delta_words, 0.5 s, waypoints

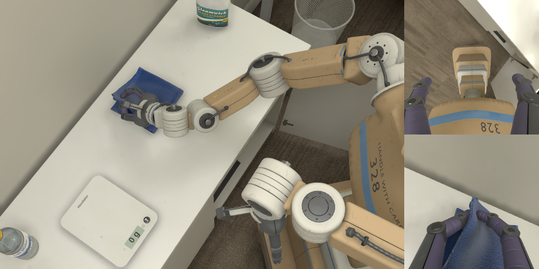R -261 1203 579, -69 53 49, 36 -34 87, 1, tips 0 -4 146, 0 14 147. L 96 885 176, 7 100 1, -20 0 98, 126, tips 0 75 146, 0 -74 147. Camera 1996, -3 93 37, 100 3 0

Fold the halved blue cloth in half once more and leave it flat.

R left 10 down 27 near 4 tipaway 2 tipright 1 close 1t500532477i500452464 L right 0
